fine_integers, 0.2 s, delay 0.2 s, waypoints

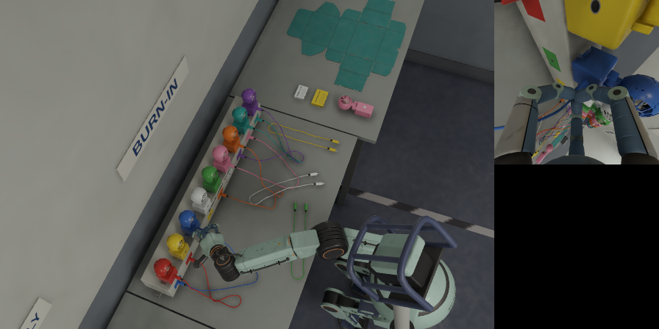R 693 197 123, 67 -49 -55, 34 -45 82, 1, tips 0 -10 133, 4 2 130, -9 5 133. Base. Camera 211 709 1868, 22 -42 -88, -92 -40 -4
69327,19707,12348,20580,8404,6278,73,0,-1025,13307,399,219,13002,-887,522,13335,0,0,0

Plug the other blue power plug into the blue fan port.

69019,19550,12338,20589,8379,6286,0,0,7,12594,-562,-259,12340,448,-237,12219,-33,0,7
